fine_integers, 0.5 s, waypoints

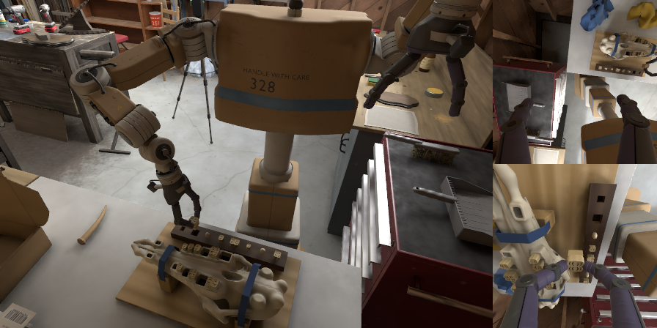R 342 -216 175, 6 32 -94, -98 18 0, 20, tips 0 -18 145, 0 19 146. L 341 227 575, 0 0 -100, 0 -100 0, 126, tips 0 75 146, 0 -74 147. Base. Camera 858 -9 806, -78 -9 -62, -15 99 3
34186,-21625,17506,-18416,21979,3057,1977,0,-1785,14507,0,1852,14569,34114,22674,57537,-31389,-9,37,12610,0,7456,14602,0,-7405,14655,0,0,0

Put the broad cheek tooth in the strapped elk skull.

44795,-17142,21492,-18439,21984,3066,539,0,-664,14050,0,96,13866,34112,22712,57545,-31404,-8,39,12610,0,7456,14602,0,-7405,14655,11,7,1
